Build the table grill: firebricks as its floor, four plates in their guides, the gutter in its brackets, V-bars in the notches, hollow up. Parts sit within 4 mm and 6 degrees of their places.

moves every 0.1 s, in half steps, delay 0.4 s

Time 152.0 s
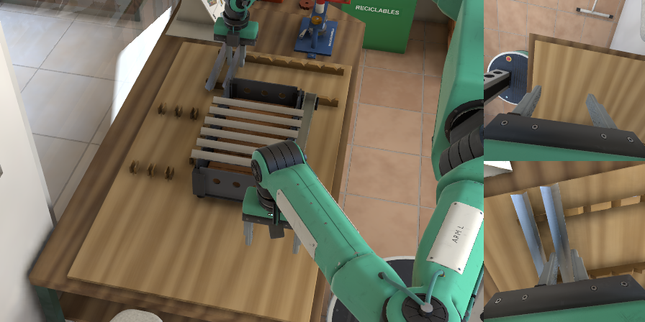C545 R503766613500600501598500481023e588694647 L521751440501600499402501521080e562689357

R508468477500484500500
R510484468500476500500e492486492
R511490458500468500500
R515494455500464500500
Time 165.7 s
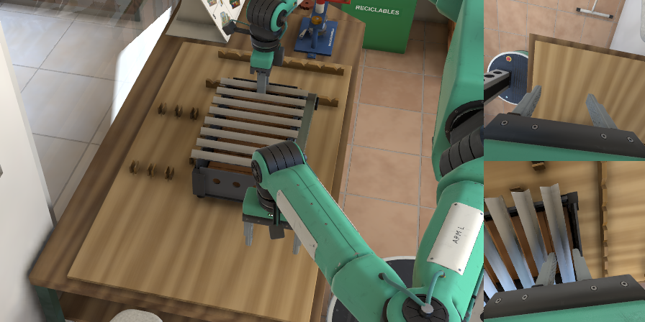C545 R520752565501600501521499598029e577688638 L521751440501600499402501521080e562689357

R527510609
R526512603
R521512587
R516510566
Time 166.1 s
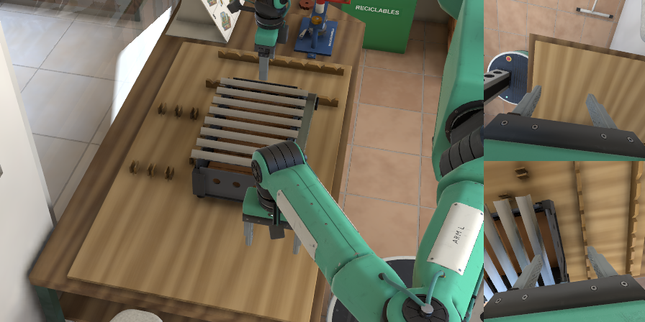C545 R523748582500600500522500598080e591687649 L521751440501600499402501521080e562689357

R509506535
hold
R502498499
hold
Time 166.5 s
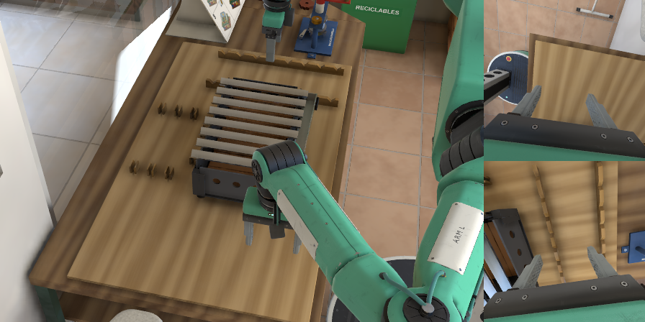C545 R528751602500600500522500598080e604690656 L521751440501600499402501521080e562689357

hold
hold
hold
hold
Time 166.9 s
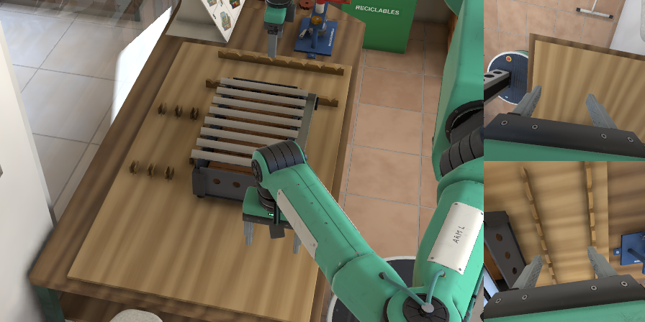C545 R528751605501600500522500598080e605690657 L521751440501600499402501521080e562689357

hold
hold
hold
hold
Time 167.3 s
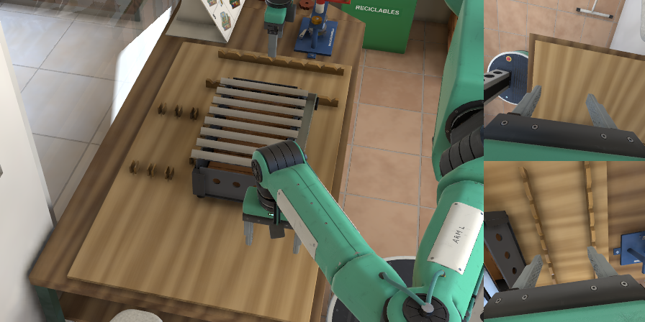C545 R528751605501600500522500598080e605690657 L521751440501600499402501521080e562689357

hold
hold
hold
hold
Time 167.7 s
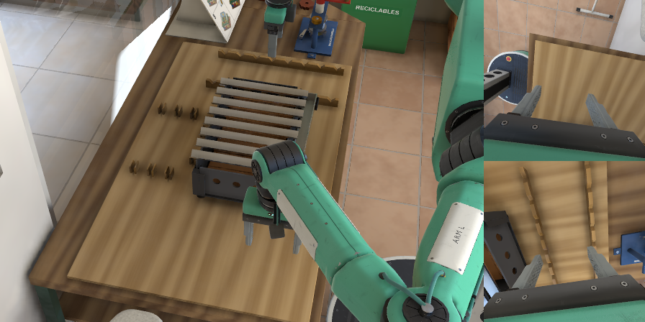C545 R528751605501600500522500598080e605690657 L521751440501600499402501521080e562689357

done
